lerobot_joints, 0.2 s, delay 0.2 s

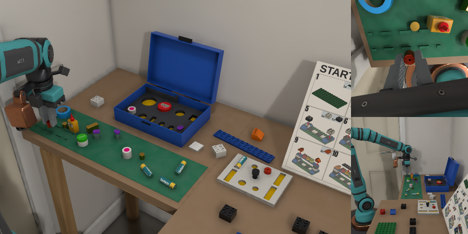R joints -34 -13 126 0 67 -156, 424 246 831, 0 0 -100, 18 -98 0, 18. Camera -196 -624 1582, 67 45 -59, 56 -83 0
{"j1.pos": -34.0, "j2.pos": -12.7, "j3.pos": 125.9, "j4.pos": 0.2, "j5.pos": 66.6, "j6.pos": -156.4, "grip.pos": 16}

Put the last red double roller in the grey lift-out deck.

{"j1.pos": -17.2, "j2.pos": -17.2, "j3.pos": 128.6, "j4.pos": 0.0, "j5.pos": 68.8, "j6.pos": -157.6, "grip.pos": 9}
